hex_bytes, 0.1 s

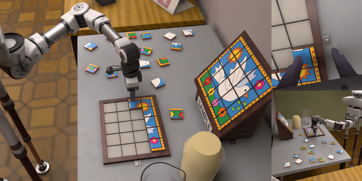R -25 905 830, 0 100 0, -19 0 98, 59. Base. Camera 960, 0 73 68, 100 1 0

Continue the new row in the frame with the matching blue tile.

86192F7DF8027FE777761800800800
